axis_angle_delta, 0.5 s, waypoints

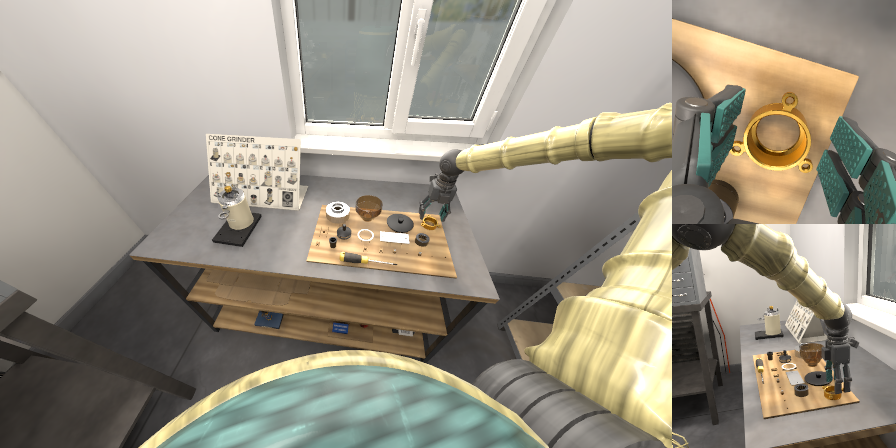R 682 -574 56, 1 0 -100, -39 -92 -1, 71. Camera 129 -22 666, 69 -18 -70, -26 -97 0

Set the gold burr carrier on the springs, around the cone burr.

position: 0.0 0.1 -2.3; rotation: -0.07 -0.08 -0.99 0.5; gripper: 7.1
